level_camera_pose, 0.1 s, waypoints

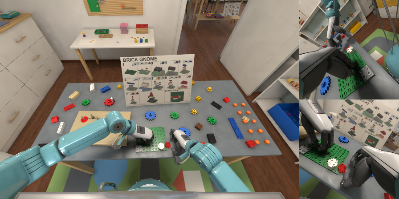R 108 606 196, -32 95 -1, -6 0 100, 26, tips 16 18 107, 16 76 108, 6 43 74. L -23 609 212, 2 100 1, -100 2 -6, 4, tips 15 -37 124, 23 -55 125, 6 -57 125. Base. Head 0 52. Camera 633, 0 78 62, 100 0 0
R527652299468595499494500600026t500500500i500500500m500500500 L494652303502600501400502494004t500500500i500500500m500500500 B500500500 E500500

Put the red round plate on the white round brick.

R524655299464593498495500600027 L493655303501600500400501494017t500505502i502491502m500496502 E498501
